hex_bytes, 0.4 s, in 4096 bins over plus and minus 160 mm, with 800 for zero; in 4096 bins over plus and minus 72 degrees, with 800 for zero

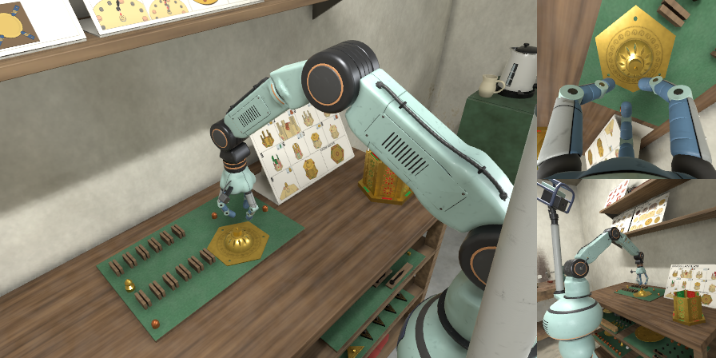R -105 665 803, 3 100 2, -68 0 73, 39, tips 0 -27 146, 24 14 146, -24 14 146. Base. Camera 1587, -3 57 82, 100 5 0

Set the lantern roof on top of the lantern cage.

91883195A7FB81D802B99800800800800800800800800800800800800
